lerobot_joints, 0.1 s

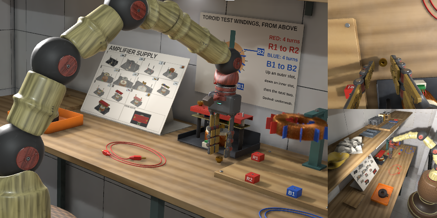R joints 11 27 20 71 0 62 -9, 700 -130 45, 0 0 -100, 4 100 0, 40. Torso joints 28. Base. Camera -681 -995 585, 76 60 -25, 63 -77 6
{"j1.pos": 11.0, "j2.pos": 26.8, "j3.pos": 20.0, "j4.pos": 70.8, "j5.pos": -0.1, "j6.pos": 62.3, "j7.pos": -8.7, "grip.pos": 30, "t1.pos": 27.6, "forward.pos": 0.0, "left.pos": 0.0, "turn_left.pos": 0.0}

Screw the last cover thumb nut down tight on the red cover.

{"j1.pos": 11.0, "j2.pos": 26.9, "j3.pos": 20.2, "j4.pos": 70.9, "j5.pos": -0.1, "j6.pos": 62.0, "j7.pos": -8.7, "grip.pos": 30, "t1.pos": 27.6, "forward.pos": 0.0, "left.pos": -0.1, "turn_left.pos": 0.0}
